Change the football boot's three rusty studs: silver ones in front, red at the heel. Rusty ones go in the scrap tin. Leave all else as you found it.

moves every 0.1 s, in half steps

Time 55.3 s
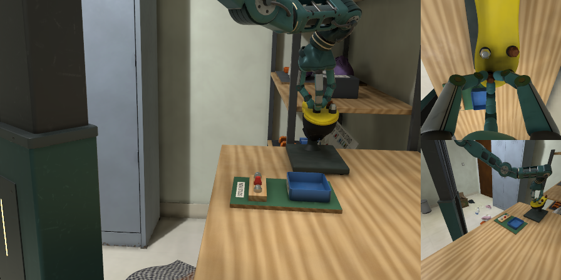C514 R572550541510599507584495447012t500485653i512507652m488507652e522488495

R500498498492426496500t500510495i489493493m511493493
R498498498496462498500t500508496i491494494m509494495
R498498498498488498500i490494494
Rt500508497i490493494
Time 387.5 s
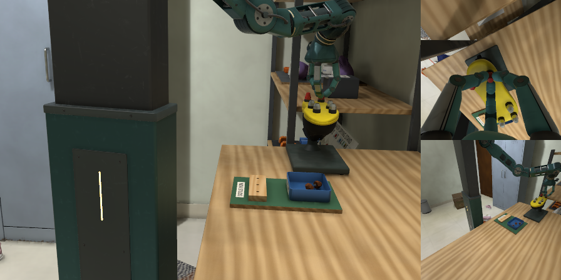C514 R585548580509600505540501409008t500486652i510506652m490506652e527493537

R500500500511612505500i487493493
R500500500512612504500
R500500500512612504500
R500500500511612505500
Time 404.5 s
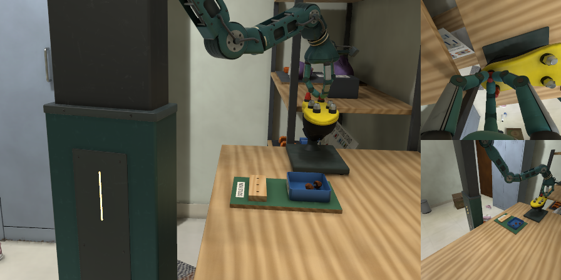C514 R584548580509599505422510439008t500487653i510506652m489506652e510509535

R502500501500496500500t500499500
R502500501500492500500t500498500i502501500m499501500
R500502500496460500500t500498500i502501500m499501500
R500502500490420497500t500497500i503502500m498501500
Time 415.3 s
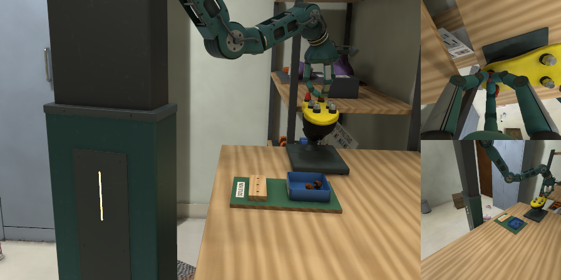C514 R584548580509599505422510438006t500487652i508505650m490506651e510509535

hold
hold
Rt500515492i486492491m516490489
R504498502501496498500t500499500i499500500m501500500
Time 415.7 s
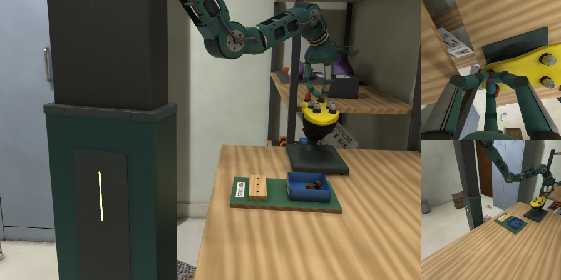C514 R584548580509599505422510438006t500486652i508505650m490506651e510509535

R502478501501486494500i501500500m499500500
R498452499503478490500t500499500i501501500m499501500
R484426492504474484500t500498499i502501499m498501499
R467414481505474480500t500494500i507504501m494504500
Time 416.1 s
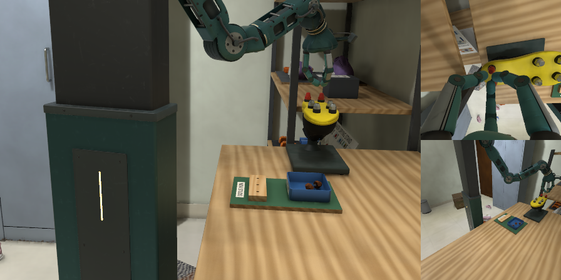C514 R583537579516598509434517427010t500484652i510506650m489507651e509510533

R455410473506478479500t500488500i512507501m489507501
R452412471508482479500t500484501i516509502m485509502
R460432478506486483500t500482500i518510501m483510501
R474454485504490488500i514508501
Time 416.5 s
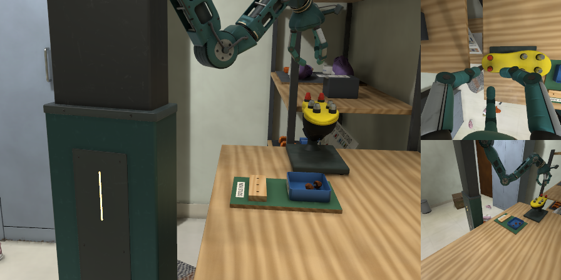C514 R574521574529594516446530421048t500466653i527515652m472516653e503514529

R488478492m492505500
R496492498
R499498502500500500500
hold
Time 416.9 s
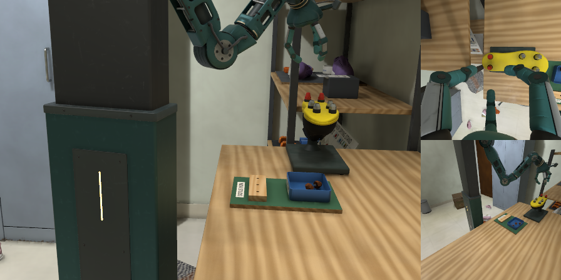C514 R573519573530594517448531421059t500462652i533519652m467519653e503515528

R500500500
hold
hold
hold
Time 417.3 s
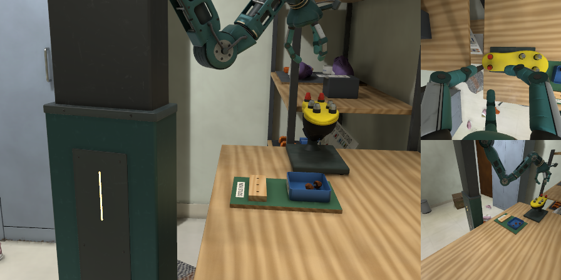C514 R573519573529594517448531421059t500462652i533519652m467519653e503515528

hold
hold
hold
hold
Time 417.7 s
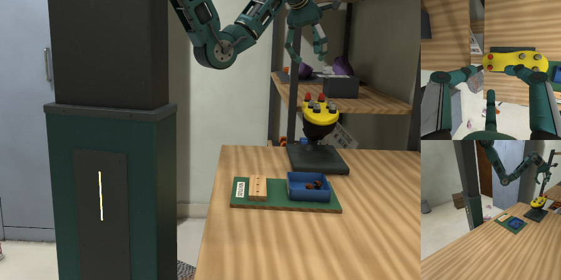C514 R573519573529594517447531421059t500462652i533519652m467519653e503515528

done
